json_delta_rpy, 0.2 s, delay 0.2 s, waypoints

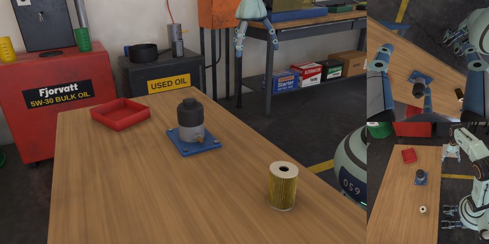R 151 -378 226, 0 0 -100, 0 100 0, 142, tips 0 -82 147, 71 41 147, -71 41 147. Base. Camera 716 391 427, -33 -83 -44, -91 41 -8

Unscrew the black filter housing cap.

{"arm": {"position": {"x": -0.5, "y": 0.4, "z": 0.2}}, "base": {"forward": 73.4, "left": -60.4, "turn_left": 0.0}}
